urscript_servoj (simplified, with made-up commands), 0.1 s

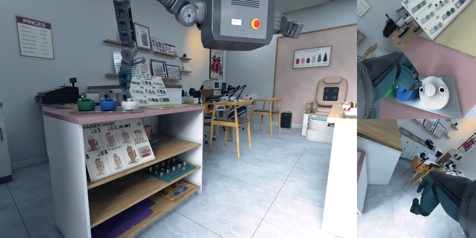R joints 98 70 -75 110 76 -81 40, 544 -332 1260, 1 0 -100, 100 -1 1, 11, tips 17 29 107, 17 65 108, 7 44 74, -10 40 66. L joints 27 123 -88 129 -19 -19 126, 245 554 929, 0 1 -100, -94 -33 0, 5, tips 15 -32 124, 16 -60 126, 7 -44 63, -10 -43 55. Torso joints 427. Base. Camera -900 531 916, 96 -25 -15, -25 -97 0
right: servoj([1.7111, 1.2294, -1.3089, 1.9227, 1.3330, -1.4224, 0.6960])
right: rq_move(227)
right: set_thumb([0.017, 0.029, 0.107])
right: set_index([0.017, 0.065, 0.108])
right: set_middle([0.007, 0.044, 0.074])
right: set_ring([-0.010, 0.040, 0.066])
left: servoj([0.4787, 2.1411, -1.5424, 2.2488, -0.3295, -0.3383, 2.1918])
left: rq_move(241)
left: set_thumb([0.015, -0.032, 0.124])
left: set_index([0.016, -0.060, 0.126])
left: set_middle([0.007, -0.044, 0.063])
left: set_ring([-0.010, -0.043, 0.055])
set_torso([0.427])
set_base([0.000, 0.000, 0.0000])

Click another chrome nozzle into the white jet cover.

right: servoj([1.7114, 1.2285, -1.3090, 1.9218, 1.3324, -1.4232, 0.6956])
right: rq_move(226)
right: set_thumb([0.017, 0.028, 0.107])
right: set_index([0.018, 0.065, 0.108])
right: set_middle([0.007, 0.044, 0.073])
right: set_ring([-0.010, 0.040, 0.065])
left: servoj([0.5838, 2.1355, -1.6653, 2.1928, -0.4366, -0.2932, 2.2237])
left: rq_move(255)
left: set_thumb([0.016, -0.043, 0.120])
left: set_index([0.018, -0.049, 0.122])
set_base([0.000, 0.000, 0.0002])
